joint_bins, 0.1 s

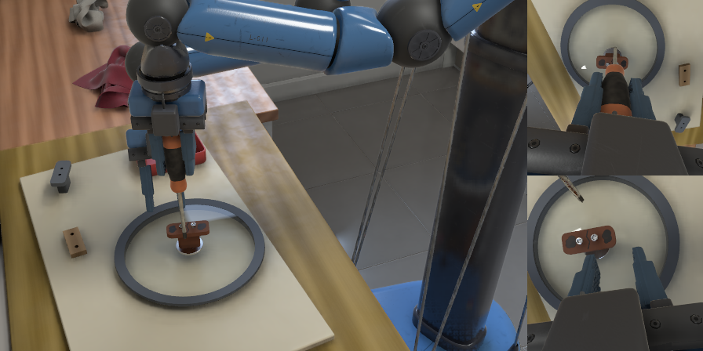R joints 17 5 88 33 -83 -72, 521 -223 92, 32 47 -82, 81 -58 -2, 39. L joints -37 42 61 0 -104 83, 547 -143 229, 0 0 -100, 72 -70 0, 29. Torso joints 843. Base. Camera 972 492 801, -54 -57 -62, -72 69 -1

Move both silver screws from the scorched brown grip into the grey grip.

124 126 132 121 130 149 106 135 127 129 128 128 107 53 128 128 128 128
